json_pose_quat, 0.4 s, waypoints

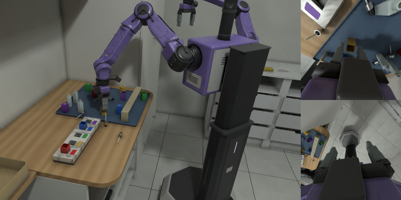R 464 -102 418, 0 0 -100, 0 -100 0, 94. L 301 536 61, -1 0 -100, 99 -15 -1, 42. Base. Camera -779 986 704, 73 -51 -46, -54 -84 6
{"right": {"position": [0.464, -0.102, 0.418], "rotation": [0.000, -1.000, 0.000, 0.000], "gripper": 0.094}, "left": {"position": [0.301, 0.536, 0.061], "rotation": [0.002, -0.757, -0.654, 0.002], "gripper": 0.042}, "base": [0.000, 0.000, 0.000]}

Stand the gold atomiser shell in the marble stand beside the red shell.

{"left": {"position": [0.301, 0.536, 0.049], "rotation": [0.002, -0.756, -0.654, 0.001]}}
